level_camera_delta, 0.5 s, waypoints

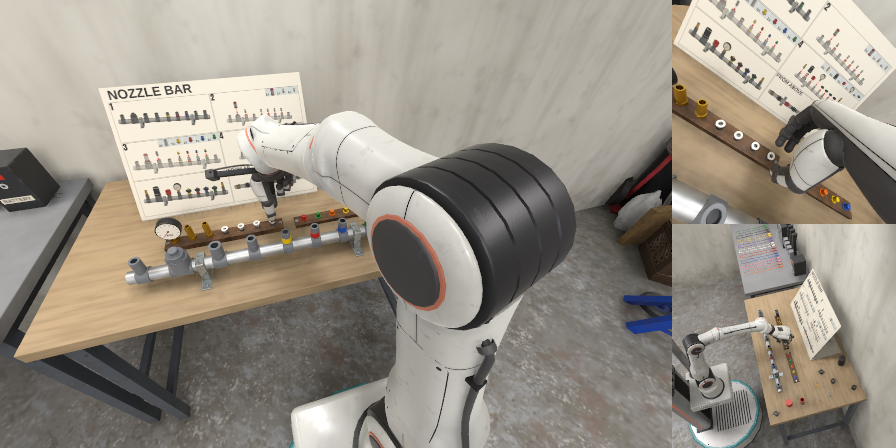R -183 508 585, 1 100 -1, -28 1 96, 35, tips 22 38 176, 34 93 178, 9 94 178, -14 57 93, -30 55 84. Base. Camera 597, 0 70 72, 100 0 0

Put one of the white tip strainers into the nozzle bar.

R499527510501501500499t500501500i500500501m501500500r499500501l501500500 B500500500
